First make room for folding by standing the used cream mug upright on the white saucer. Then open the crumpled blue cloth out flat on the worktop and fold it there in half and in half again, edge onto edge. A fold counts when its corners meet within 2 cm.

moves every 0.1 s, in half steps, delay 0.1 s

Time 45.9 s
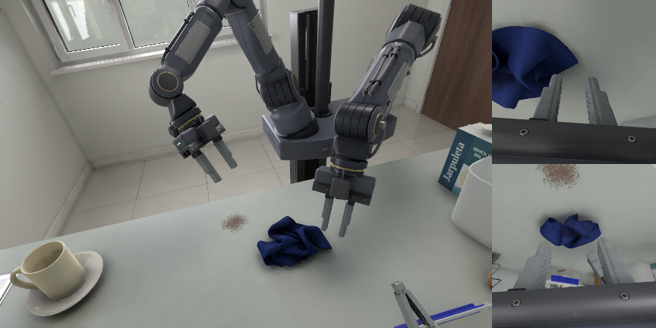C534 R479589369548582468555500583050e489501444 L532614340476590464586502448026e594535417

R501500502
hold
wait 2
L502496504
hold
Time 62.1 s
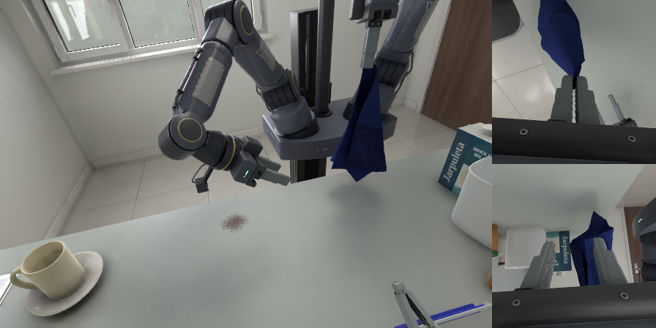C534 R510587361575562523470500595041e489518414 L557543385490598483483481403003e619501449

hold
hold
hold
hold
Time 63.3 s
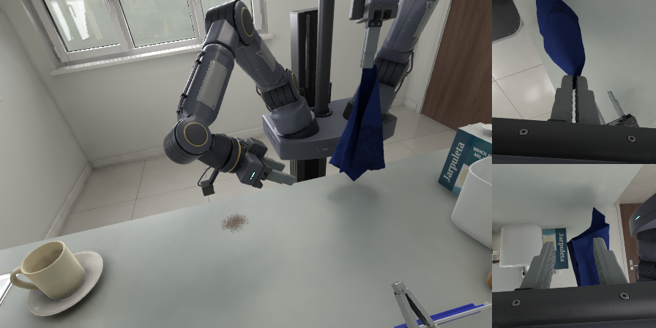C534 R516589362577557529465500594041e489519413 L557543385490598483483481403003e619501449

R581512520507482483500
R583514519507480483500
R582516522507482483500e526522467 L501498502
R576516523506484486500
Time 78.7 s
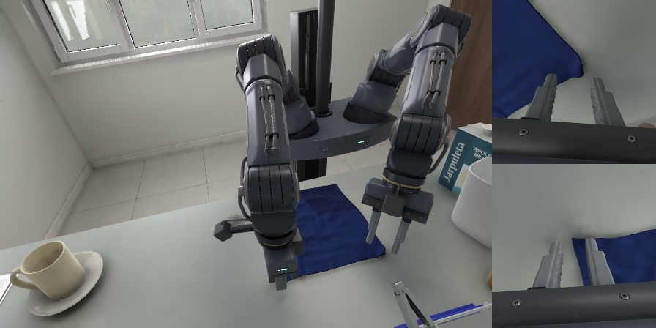C534 R502620319500600500493500600024e505535394 L556618333477593470580500440036e608535414

R503486505496566497500 L501492502500498500497
R501490506496576497500 L502494504501498502500
R504492507496582497500
R505492506495582498500 L501498502500498500500
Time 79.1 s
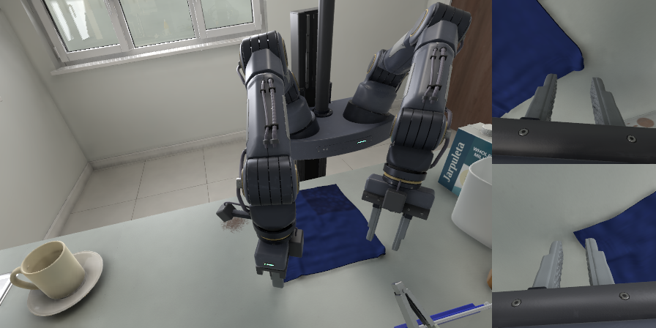C534 R502617320501600497541502591024e507532396 L556616333477593470581501441034e608534414

R504494507495582498500e525486505 L501496502500498500497
R501494506496580497500
R501494506496580497500 L501496502501498502500
R502494508496582497500 L501496502
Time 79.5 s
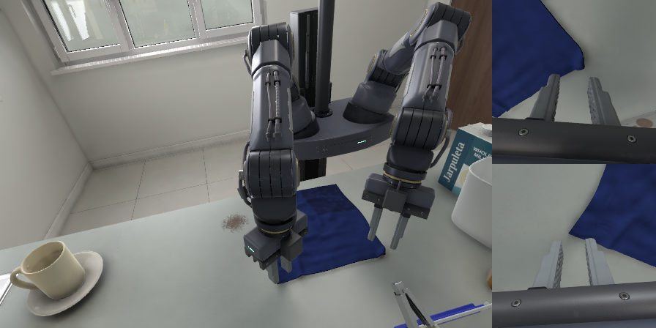C534 R503617321500600494586503552024e512528397 L556616333477593470581501442030e608534414

R502494508496582497503 L501496502500498500497
R502492508495582498500 L502496504500498500500
R504494507495582498500 L499496503501498502500
R504494507496580497500
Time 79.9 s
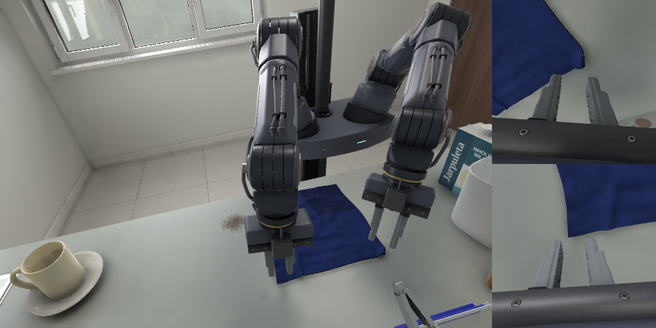C534 R503616322497600491600502493024e517526399 L556616333477593470582502443027e607534414

R502496508496572497500 L501496502500498500500
R501494506497556499500
R502494504499536498500 L502496504500500500497
hold
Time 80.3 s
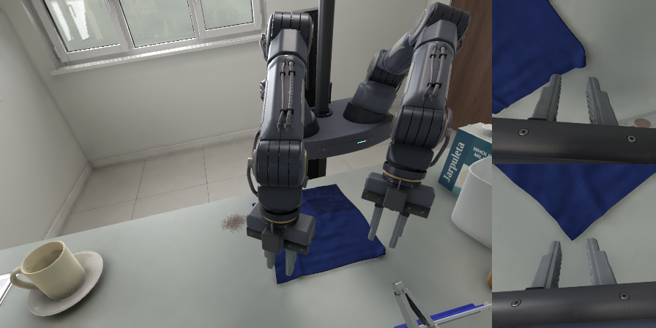C534 R503615323494599491586500449027e521526399 L556615333477593471583503444027e607534414

hold
R500498504498500501500
hold
hold
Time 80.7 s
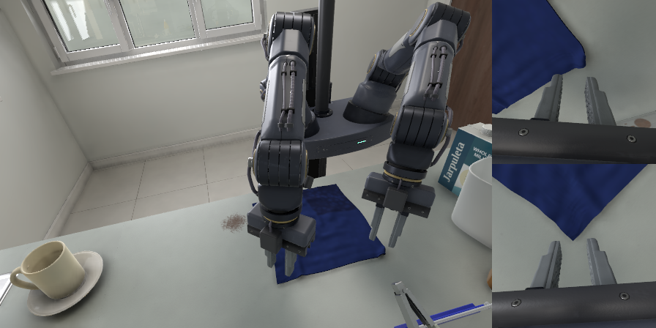C534 R503615323494599491584500445027e521525399 L556615333477593471583503444024e607534414

hold
R502506504 L507504501
R503514505500502500500 L513512500
R504524504500504500500 L521520501500502500500
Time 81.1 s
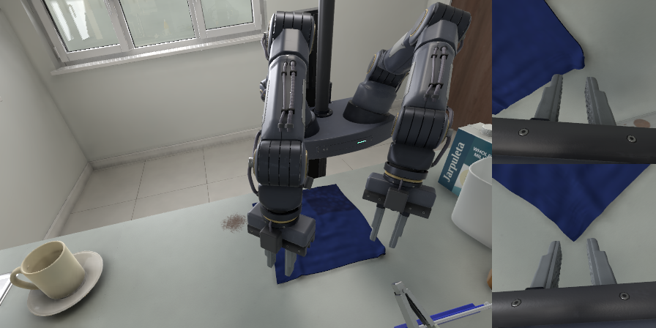C534 R503617323494599491584500445027e521526399 L557617333477593471583503444024e608535414

R504530504500504500500 L521526501500504500500
R503532505 L513528500
R502526504 L505528502
R502518504 L502520504
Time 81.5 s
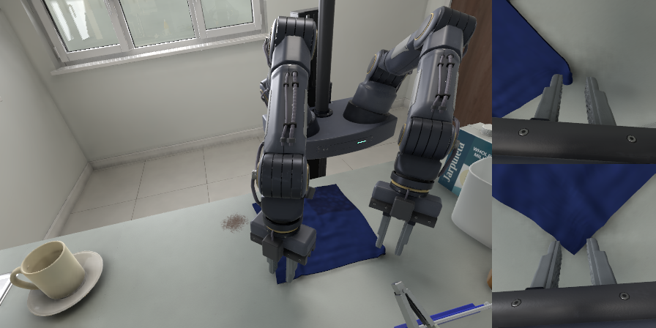C534 R504623323494599491583500443027e521528397 L560623333477593471582503442024e610537412

R502512504500500500488 L502510504498500501490
L500504504
R502504504500500500490 L497502504500500500482
L496502506
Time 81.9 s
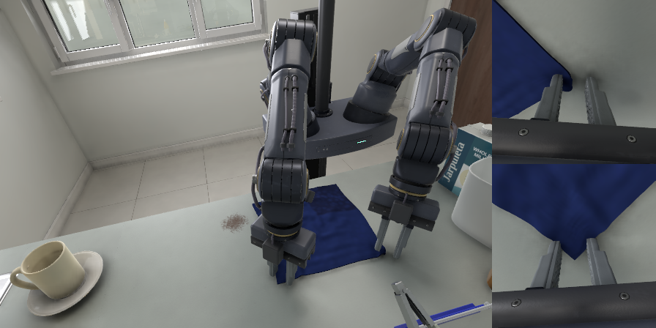C534 R504624323494599491582500443025e521529397 L559624333476593471582503443024e610537412

R502504504500500500490 L495502507
R502504504501500502492
hold
hold
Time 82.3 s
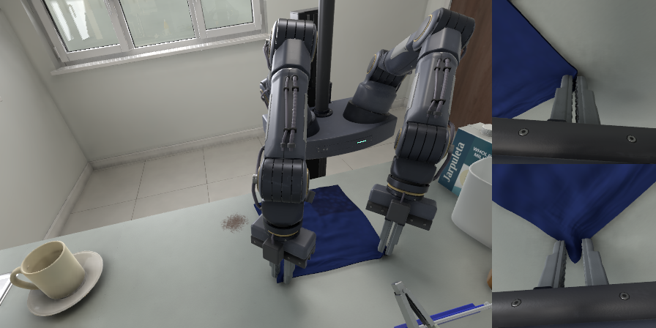C534 R504624323494599491582500443017e522529397 L559624334476593471582503442003e609537412

hold
R502504504500500500497
hold
R502504504500500500503
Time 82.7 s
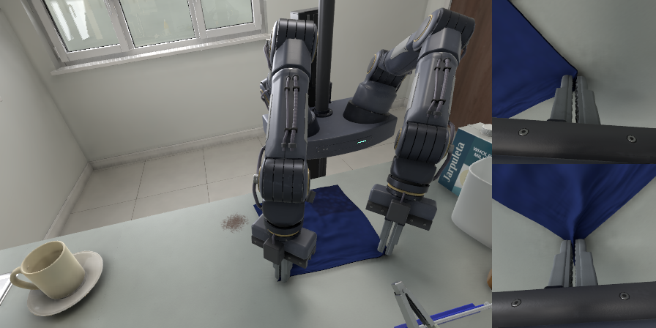C534 R504624323494599491582500443003e522529397 L559624334476593471582503442003e609537412

hold
hold
R499498507500498500497 L501498506499502498497
R499490512498494501500 L499490512499506498500
R498478519495486498500 L496478520496512496500
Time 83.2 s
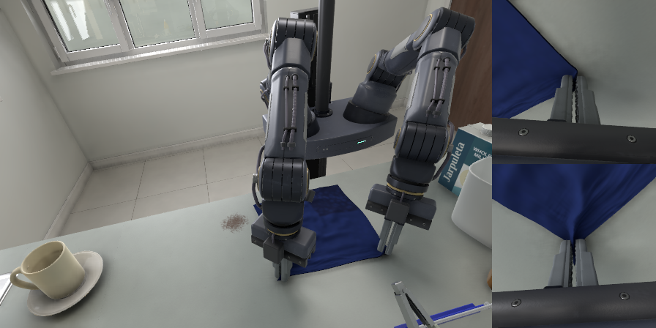C534 R504624324494599490584500445004e521527398 L558623334476593471581502441003e609536413

R497466526490478498507 L495466527492518493507
R495460538486468498500 L494462537490528489507
R495462545480458496500 L495464543488536486500
R496466547476450496507 L492468546485542483500
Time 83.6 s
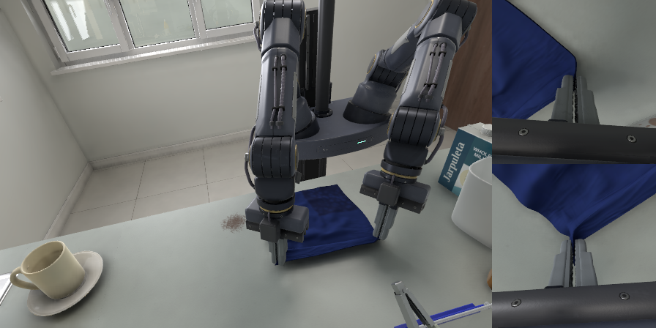C534 R503617331500598479594493466003e515515408 L557616341477592469567492427003e611528418

R493470548476448496500 L491472549484546481507
R494474550475446495500 L490478547484546481500
R495478549475444495500 L490482547484546481500
R495482547475444495500 L490488547482548482500
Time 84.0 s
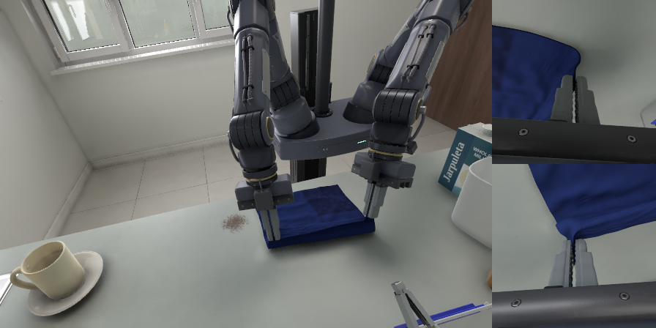C534 R502612341515592464599487507003e498507423 L555612351479591465537474411003e612520424

R495488543475446495500 L493492544482546482500
R495492543473444495500 L493496544483546479500
R494494546473444495500e441508538 L492498546483548479500
R492498551475444495500 L492502551484546481500
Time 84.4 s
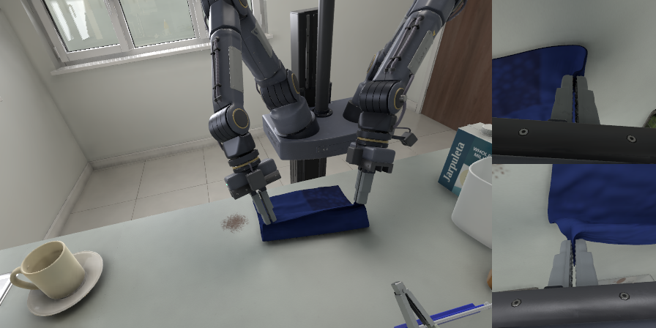C534 R501610351534584457588489547003e484507433 L552611360478589461500460409003e613515429

R491504558475444495500 L493508557484546481500
R489508559477450494500 L493512557485542483500
R491510554479458495500 L493514553487534487500
R492508542485468496500 L496512542490526489500
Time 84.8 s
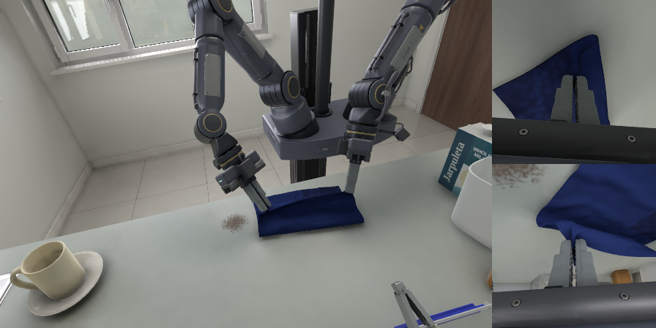C534 R499611362552575459564497577003e475510439 L550613372476587457467451419003e611510434

R494506528490482498500 L498506528495514494500
R498502514496490500500 L503502514498506496500
R498500505
hold
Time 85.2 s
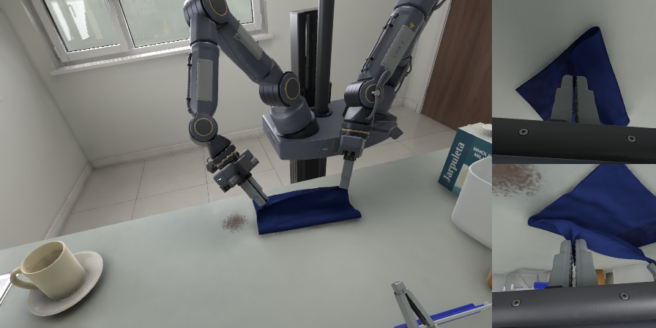C534 R498612366556573461556501583003e474510440 L550614375475587457459451423003e609509436

hold
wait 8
R496500506 L501500502
R494502514 L498502505
R493504526 L496504511
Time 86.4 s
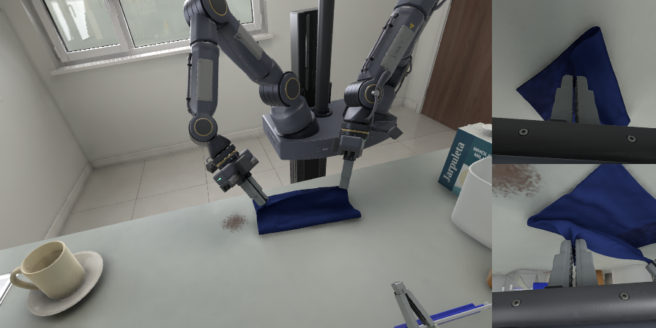C534 R498613367556573461556501583003e474510441 L549615376475587457459451423003e609509436

R490506534 L494504514
R491512536 L494510519
R494518532 L495516521
R495524527 L497522521
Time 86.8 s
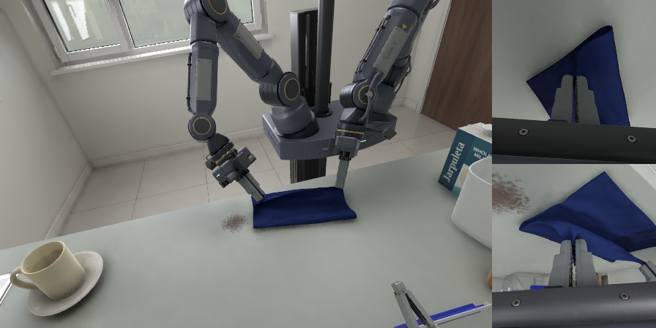C534 R496615374556573461557501582003e473510443 L547617379475587457460451423003e604509438

R498526523 L499524521
R498520519 L503520519
R500512513 L502512513
hold
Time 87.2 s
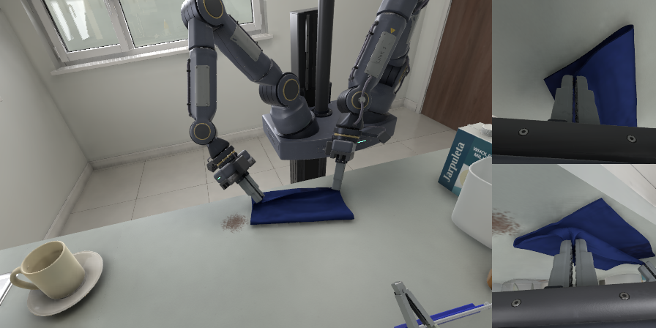C534 R496620378556573461557500582003e471511443 L547621383475587457460451423003e599509440

hold
L502498504
hold
R499500503500500500509 L502498504500500500510
hold
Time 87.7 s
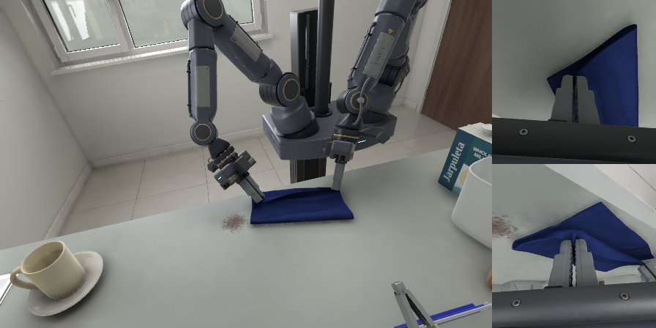C534 R496620378556573461557500582003e471512443 L547621383475587457460451423003e598509440

R501498502 L503498501
hold
L501498502498500501509
L502498504
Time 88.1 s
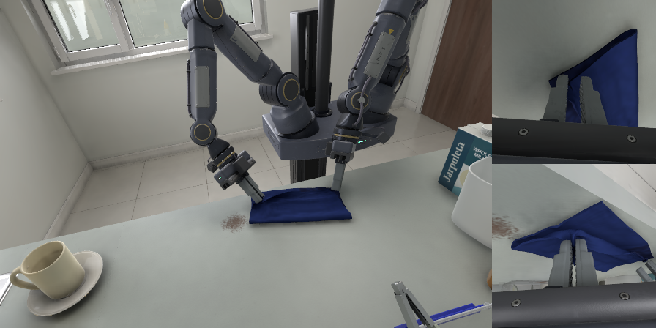C534 R496620378556573461557500582003e471512443 L547621383475587457460451423022e598509440

L502498504501502497505
L503498501507506492500
L502498499516510488509
L500500500526516480500
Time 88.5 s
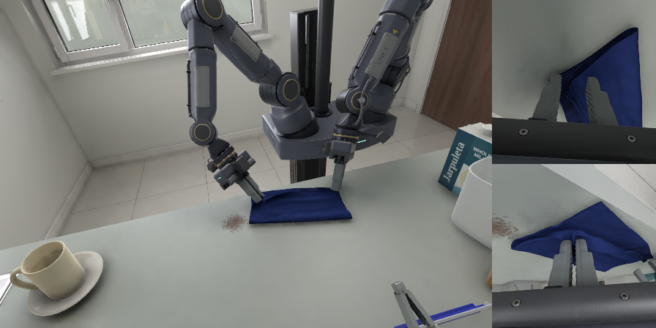C534 R496620378556573461557500582003e471512443 L547621383479590463455457422036e605511435

L498500501534522474509
L496500500536524473500
L496500502537522475505
L500504504531520478500
